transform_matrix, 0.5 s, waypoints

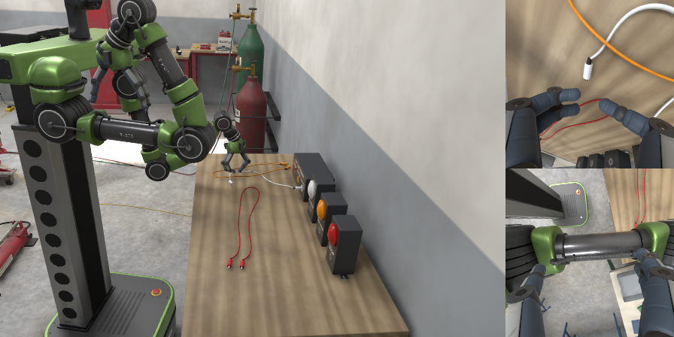R 252 -228 1309, 0 0 -100, 100 0 0, 126, tips 0 -75 146, 12 74 147, -12 74 147. L 494 289 859, 6 -32 -95, 75 64 -17, 23, tips 0 20 130, 12 -20 131, -12 -20 131. Base. Camera 717 -1168 1614, -9 89 -44, 99 13 5
right matrix: 0.000 1.000 -0.002 0.252 1.000 0.000 0.000 -0.228 0.000 -0.002 -1.000 1.309; gripper: 0.126; thumb: 0.000 -0.075 0.146; index: 0.012 0.074 0.147; middle: -0.012 0.074 0.147
left matrix: -0.657 0.751 0.061 0.494 0.700 0.638 -0.319 0.289 -0.279 -0.167 -0.946 0.859; gripper: 0.023; thumb: 0.000 0.020 0.130; index: 0.012 -0.020 0.131; middle: -0.012 -0.020 0.131
base: 0.000 0.000 0.000

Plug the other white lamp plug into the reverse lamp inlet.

right matrix: 0.000 1.000 -0.002 0.252 1.000 0.000 -0.001 -0.228 -0.001 -0.002 -1.000 1.309
left matrix: -0.572 0.819 0.055 0.470 0.762 0.555 -0.334 0.295 -0.304 -0.149 -0.941 0.846
